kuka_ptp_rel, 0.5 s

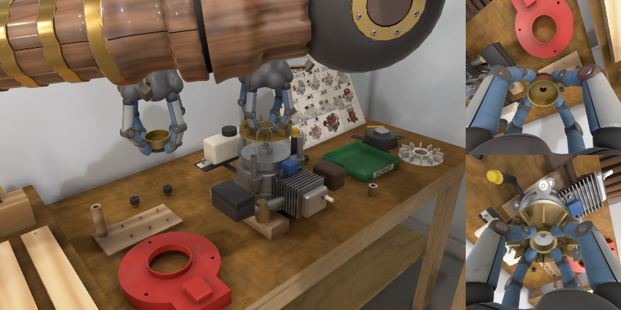R joints 24 99 -107 106 94 -71 -34, 616 -5 988, 0 0 -100, -41 91 0, 43, tips 0 -31 178, 32 0 178, 0 32 178, -31 0 178. L joints 63 85 -90 121 85 -92 -8, 577 294 1029, 0 0 -100, -42 91 0, 45, tips 0 33 177, 33 0 177, 0 -32 177, -32 1 177. Torso joints 364. Base. Camera -173 508 1373, 79 -41 -45, -48 -88 -4

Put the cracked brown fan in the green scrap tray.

R: PTP_REL {A1 0.23, A2 0.92, A3 0.64, A4 0.26, A5 1.03, A6 -0.37, A7 -0.20}
R: GRIP(28.4)
L: PTP_REL {A1 -0.01, A2 -0.23, A3 -0.36, A4 -0.08, A5 -0.38, A6 0.18, A7 -0.05}
L: GRIP(30.1)
SET_torso({t1 3.6})
